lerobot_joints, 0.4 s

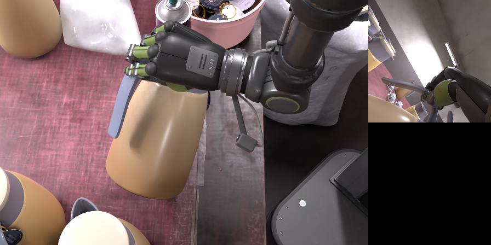R joints 134 19 -21 133 29 88 -13, 391 -438 287, 29 -74 -61, 54 -40 74, 3, tips 20 37 113, 23 57 111, 5 55 111, -12 48 56, -25 45 51. Torso joints 834. Camera 576 -144 845, -29 -30 -91, -74 67 2
{"j1.pos": 134.2, "j2.pos": 18.7, "j3.pos": -20.8, "j4.pos": 132.9, "j5.pos": 28.6, "j6.pos": 88.1, "j7.pos": -13.3, "grip.pos": 3, "thumb_x.pos": 19.9, "thumb_y.pos": 37.5, "thumb_z.pos": 113.0, "index_x.pos": 23.2, "index_y.pos": 57.1, "index_z.pos": 111.4, "middle_x.pos": 4.5, "middle_y.pos": 55.3, "middle_z.pos": 111.3, "ring_x.pos": -12.0, "ring_y.pos": 47.5, "ring_z.pos": 55.7, "little_x.pos": -25.5, "little_y.pos": 44.8, "little_z.pos": 51.3, "t1.pos": 834.2}

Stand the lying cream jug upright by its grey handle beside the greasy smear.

{"j1.pos": 127.8, "j2.pos": 12.1, "j3.pos": -23.3, "j4.pos": 128.6, "j5.pos": 23.0, "j6.pos": 89.5, "j7.pos": -19.5, "grip.pos": 0, "thumb_x.pos": 23.9, "thumb_y.pos": 77.3, "thumb_z.pos": 88.8, "index_x.pos": 22.6, "index_y.pos": 40.2, "index_z.pos": 104.1, "middle_x.pos": 5.6, "middle_y.pos": 44.5, "middle_z.pos": 106.1, "ring_x.pos": -12.0, "ring_y.pos": 47.6, "ring_z.pos": 55.4, "little_x.pos": -25.3, "little_y.pos": 44.9, "little_z.pos": 51.4, "t1.pos": 834.5}
